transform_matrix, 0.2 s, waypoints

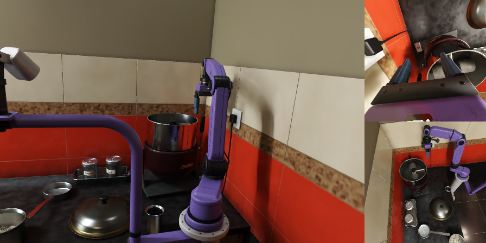R 405 -136 444, 1 0 -100, 0 100 0, 75. Camera -673 311 675, 93 -29 -24, -28 -96 7
matrix: -1.000 0.002 0.009 0.405 0.001 1.000 -0.003 -0.136 -0.009 -0.003 -1.000 0.444; gripper: 0.075

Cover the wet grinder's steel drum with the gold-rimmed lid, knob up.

matrix: -1.000 0.002 0.028 0.394 0.002 1.000 0.002 -0.094 -0.028 0.002 -1.000 0.435
